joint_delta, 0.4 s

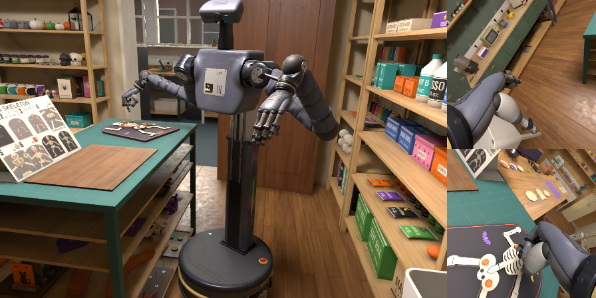R joints -48 26 87 105 69 -78 -20, 107 -681 994, 0 -1 -100, 84 -54 1, 0, tips 21 44 80, 17 48 125, 6 44 74, -10 40 66, -22 38 60. L joints 1 57 37 122 66 -100 10, 409 459 1126, 0 0 -100, -100 0 0, 96, tips 15 12 123, 21 -106 124, 4 -106 125, -13 -107 122, -28 -104 102. Torso joints 766. Base. Camera 1185 927 1382, -74 -60 -32, -64 77 3

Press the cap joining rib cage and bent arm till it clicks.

R501413602673540381553500t500500500i500500500m500500500r500500500l500500500 L500500500501501499501500 B500500500
